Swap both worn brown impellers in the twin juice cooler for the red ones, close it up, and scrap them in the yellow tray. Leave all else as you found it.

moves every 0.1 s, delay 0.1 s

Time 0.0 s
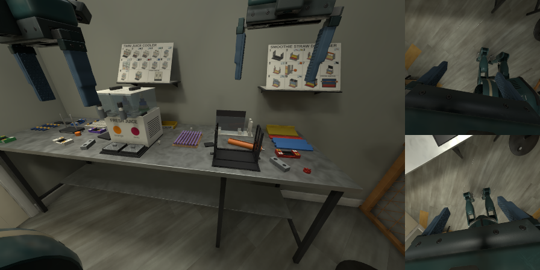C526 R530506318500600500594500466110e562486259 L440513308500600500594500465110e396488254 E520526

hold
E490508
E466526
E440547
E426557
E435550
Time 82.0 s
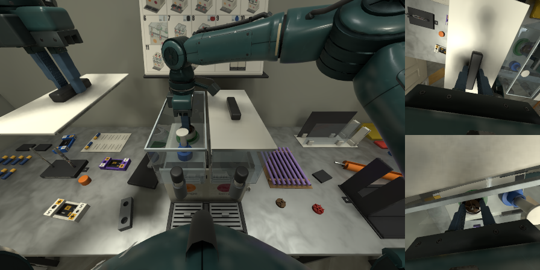C541 R485572336500600500500500400032e551505302 L429531319500600500600500499021e382504268 E500541

R501501500
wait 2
R500494500
R500486500
R500479500
R500475500
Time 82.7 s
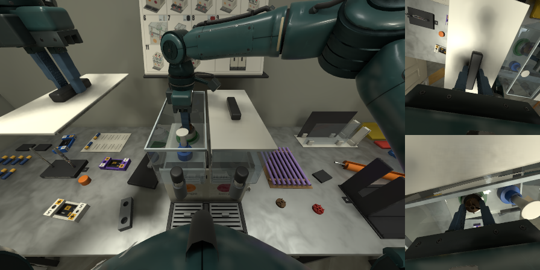C541 R485568336500600500500500400032e551504301 L429531319500600500600500499021e382504267 E500541

R500466500
R500455499e495483490
R500450499e492481488
R500451499e491484488
R504459498
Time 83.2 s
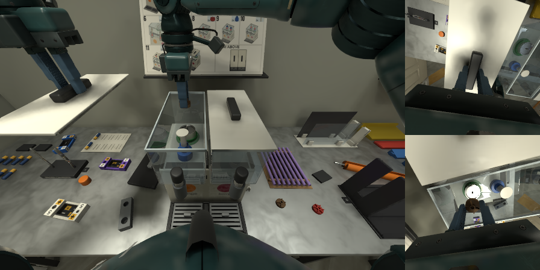C541 R485545336500600500500500400032e549497297 L429531319500600500600500499021e382504267 E500541

R511470496
R522481493
R532491490
R541496487
R547499485e549493488
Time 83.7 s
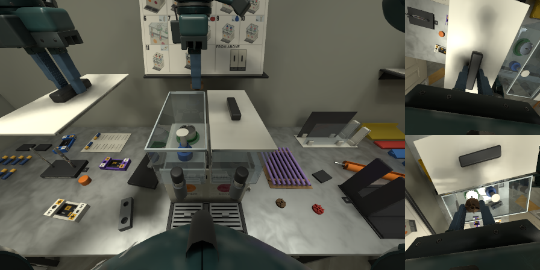C541 R497533333500600500500500400032e557491293 L429531319500600500600500499021e382504267 E500541

R550500483e550495484
R550502483e549500484
R549505484e547505484
R549509484e546508482
R547515485e544512482
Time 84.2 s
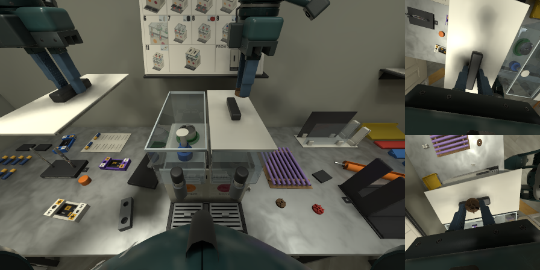C541 R524535324500600501500501400032e585490284 L429531319500600500600500499021e382504267 E500541

R544521486e541516482
R541528487
R538533487
R534537489499500500500
R530540490
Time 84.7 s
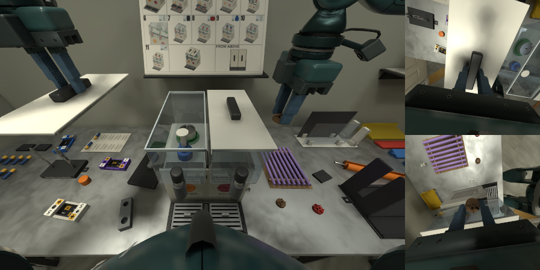C541 R547549316500600500500500400032e607500275 L429531319500600500600500499021e382504267 E500541

R528542491
R527543491e522524484
R527544491e521524482
R527542491e519526482
R527543491e518528481
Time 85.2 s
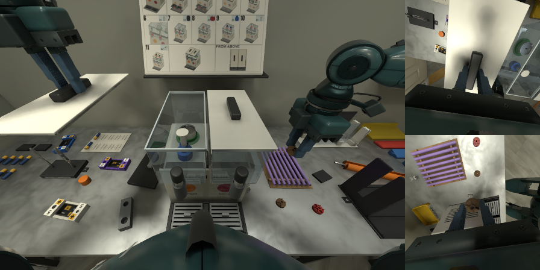C541 R563573311500600500500500400032e621514266 L429531319500600500600500499021e382504267 E500541

R528543491e516528480
R527543491e515528478
R527543491e513530477
R527543491e510529478
R527542491e508524478
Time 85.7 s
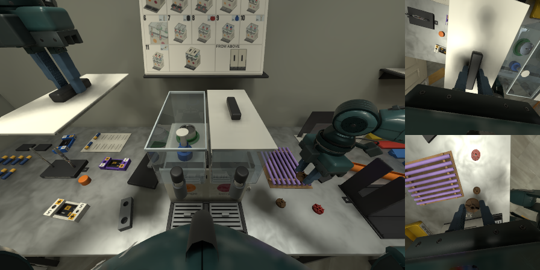C541 R578597306500600500500500400032e630531254 L429531319500600500600500499021e382504267 E500541

R526543492e506519480
R524545492
R517547495
R509545498
R504537499
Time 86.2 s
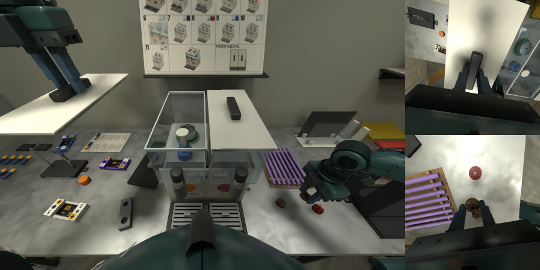C541 R590622303500600500500500400032e632540246 L429531319500600500600500499021e382504267 E500541

R501526499
R500517500
R500511500
R500505500
hold
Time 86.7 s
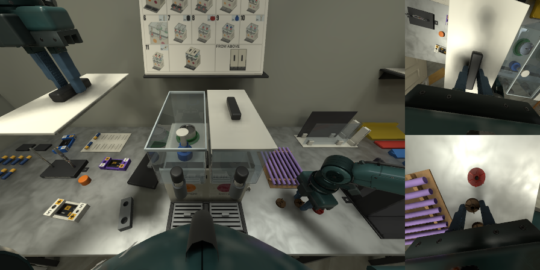C541 R590634302500600500500500400032e631541251 L429531319500600500600500499021e382504267 E500541

hold
hold
R500500500
hold
hold
hold
R500500500500500500516
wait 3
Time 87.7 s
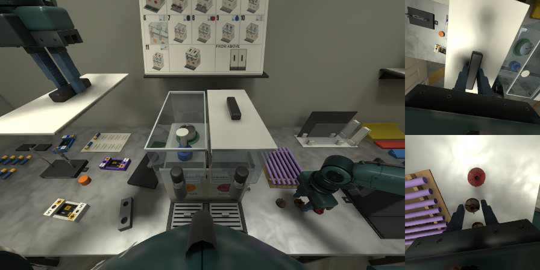C541 R590634302500600500500500400043e631541251 L429531319500600500600500499021e382504267 E500541

R500496500
R500484500
R501474500
R504471498
R510474496500500500503
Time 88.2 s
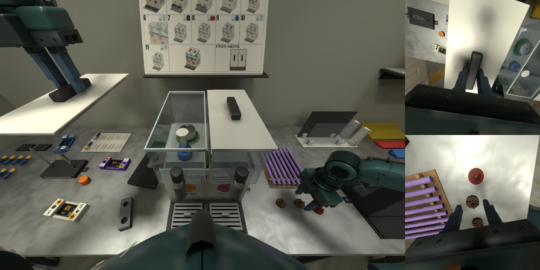C541 R591627302500600500500500400048e632541248 L429531319500600500600500499021e382504267 E500541

R519481494
R525489491
R527496490
R524502492
R514508495499500500500
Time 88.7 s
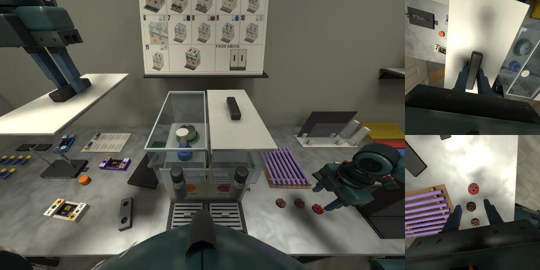C541 R601618299500600501500501400051e634543233 L429531319500600500600500499021e382504267 E500541

R505509499
R501505500
hold
hold
hold
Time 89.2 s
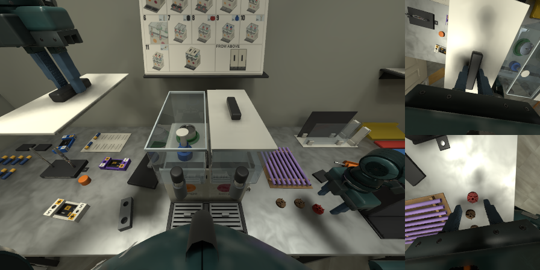C541 R605621297500600500500500400051e634543231 L429531319500600500600500499021e382504267 E500541

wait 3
R500513500
R500526500
R501527500
R501521500
R500515500
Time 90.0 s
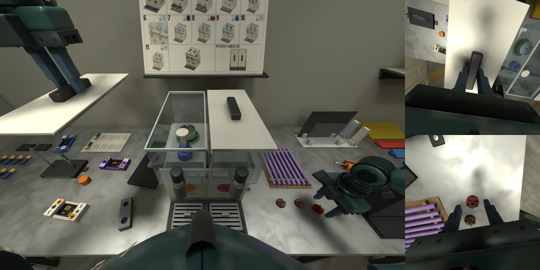C541 R605629297500600500500500400051e634543235 L429531319500600500600500499021e382504267 E500541

R500509500
R500504500
hold
R500500500
R500500500500500500460
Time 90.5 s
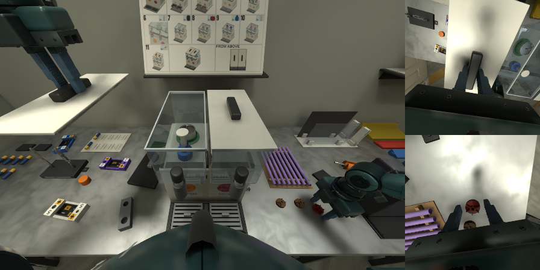C541 R605634297500600500500500400051e633543238 L429531319500600500600500499021e382504267 E500541

R500500500500500500460
R500500500500500500460
R500500500500500500463
hold
hold
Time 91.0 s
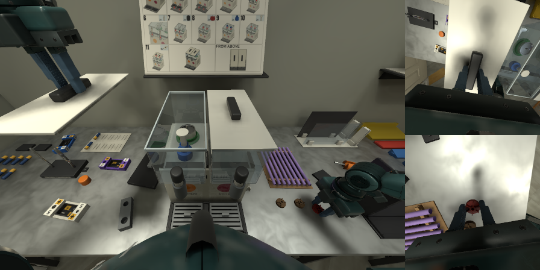C541 R605634297500600500500500400031e633543238 L429531319500600500600500499021e382504267 E500541

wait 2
R500485500
R499468500
R495458501
R490454503
R481454506
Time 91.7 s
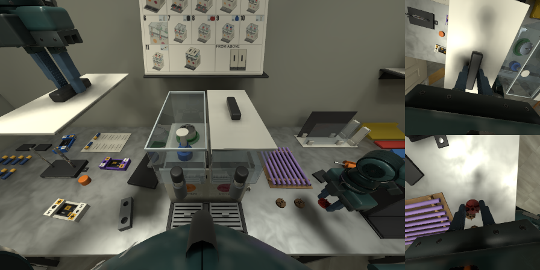C541 R604620298500600500500500400031e634543232 L429531319500600500600500499021e382504268 E500541

R473459509
R468460511
R467461511
R467461511
R467461511
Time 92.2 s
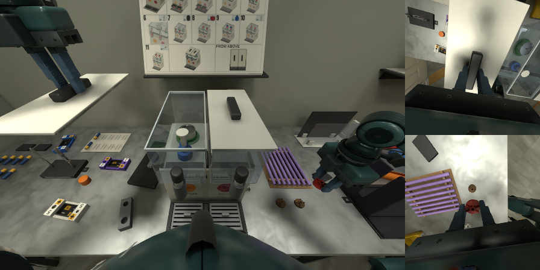C541 R588596303500600500500500400031e633540241 L429531319500600500600500499021e382504267 E500541

R467461511
R466461511
R467462511
R467461511e484476533
R467461511e481472531
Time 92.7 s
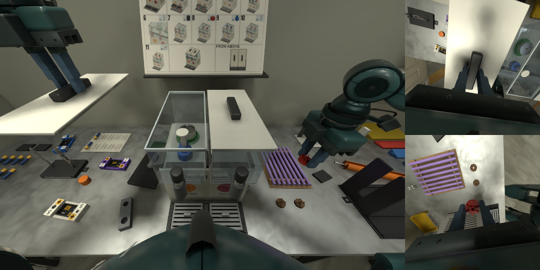C541 R569575309500600500500500400031e628531260 L429531319500600500600500499021e382504267 E500541

R466461511e478474531
R467461511e476475529
R467461511501500500500
R465461511
R464463512e467465518
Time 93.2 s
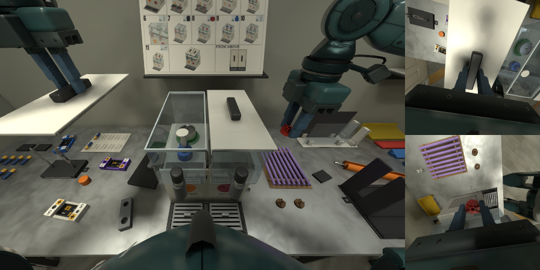C541 R551553315500600500500500400031e616516276 L429531319500600500600500499021e382504267 E500541

R462466513e463458511
R460470513e461464511
R456475514e457469511
R454480516e454475512
R453486516e454485515
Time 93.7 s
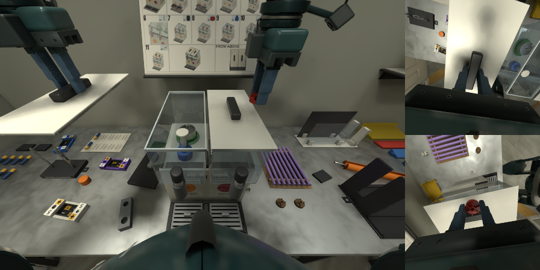C541 R528536322500600500500500400031e594497285 L429531319500600500600500499021e382504267 E500541

R452491516e453492516
R451496517e451496515
R450499517
R451500516
R454502515
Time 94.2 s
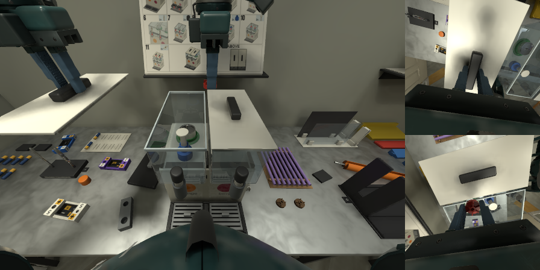C541 R500533331500600499500499400031e567492293 L429531319500600500600500499021e382504267 E500541

R464508512
R476516509
R487528506e492509506
R495539503
R499546501
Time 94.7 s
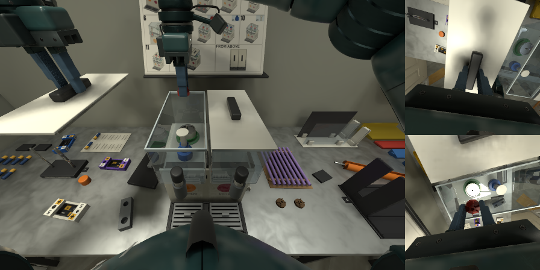C541 R485542336500600500500500400031e549497297 L429531319500600500600500499021e382504267 E500541

R501547501
R501539500
R500528499e502507504
R500519500
R500513500
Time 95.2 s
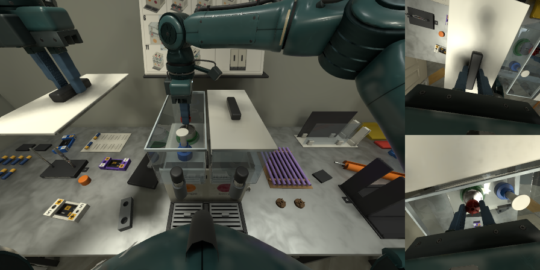C541 R485563336500600500500500400031e552505302 L429531319500600500600500499021e382504267 E500541

R501507500
hold
R500500500
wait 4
R500501500
R500503499
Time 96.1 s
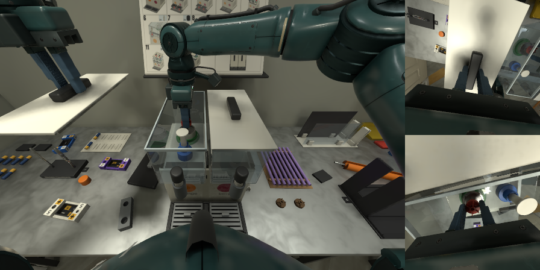C541 R485566336500600500500500400031e553506302 L429531319500600500600500499021e382504267 E500541

R500504499
R501505500
R501505500
R500505500
R500505500
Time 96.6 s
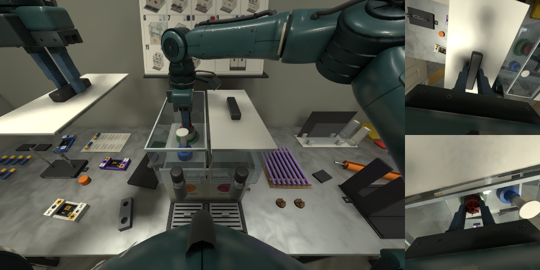C541 R485568336500600500500500400031e553507303 L429531319500600500600500499021e382504267 E500541

R500506500
R500505500
R500505500
R500504500
hold
